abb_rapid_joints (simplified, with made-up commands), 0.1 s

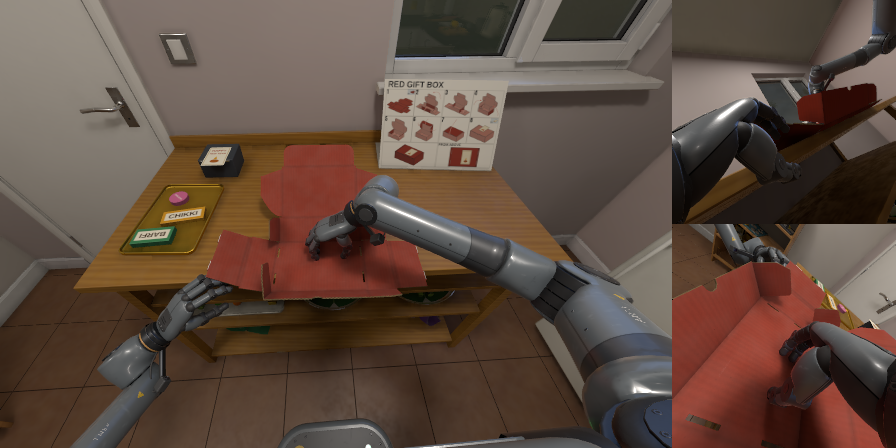R joints 43 43 -50 106 76 -62 -26, 520 -19 869, 0 0 -100, 13 99 0, 54, tips 17 13 123, 27 83 124, 6 84 124, -16 85 121. L joints -19 41 -17 87 -13 64 42, 428 245 844, 58 -73 -37, -22 29 -93, 52, tips 17 -12 123, 27 -81 125, 6 -80 125, -16 -81 121. Torso joints 651. Base. Head -4 47. Camera 125 -5 1406, 68 -5 -73, -7 -100 0
T_ROB_R: MoveAbsJ [42.6,43.3,-50.3,106.3,76.0,-62.4,-25.9], v10, fine, tool0;
T_ROB_R: g_MoveTo 53.5;
T_ROB_R: Set_thumb [17.1,13.4,123.1];
T_ROB_R: Set_index [26.9,83.2,124.4];
T_ROB_R: Set_middle [5.6,83.8,124.1];
T_ROB_R: Set_ring [-16.0,85.2,121.1];
T_ROB_L: MoveAbsJ [-19.3,40.8,-17.0,87.1,-13.0,63.8,42.4], v10, fine, tool0;
T_ROB_L: g_MoveTo 51.6;
T_ROB_L: Set_thumb [17.2,-12.3,123.5];
T_ROB_L: Set_index [26.6,-80.8,124.6];
T_ROB_L: Set_middle [5.6,-79.9,124.7];
T_ROB_L: Set_ring [-15.7,-81.2,121.0];
Set_torso [650.9];
Set_base [0.0,0.0,0.0];
Set_head [-4.1,47.0];

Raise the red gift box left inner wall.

T_ROB_R: MoveAbsJ [41.2,43.0,-50.6,104.8,76.7,-61.1,-28.1], v100, fine, tool0;
T_ROB_R: g_MoveTo 57.6;
T_ROB_R: Set_thumb [16.9,10.4,123.5];
T_ROB_R: Set_index [26.6,84.3,124.5];
T_ROB_R: Set_middle [5.6,84.3,124.3];
T_ROB_R: Set_ring [-16.4,85.0,121.1];
T_ROB_L: MoveAbsJ [-18.0,48.5,-17.3,91.3,-15.3,59.7,49.4], v400, fine, tool0;
T_ROB_L: g_MoveTo 52.6;
T_ROB_L: Set_thumb [16.9,-11.8,123.8];
T_ROB_L: Set_index [26.2,-80.5,124.4];
T_ROB_L: Set_middle [5.6,-81.9,124.7];
T_ROB_L: Set_ring [-15.9,-81.2,121.0];
Set_torso [650.0];
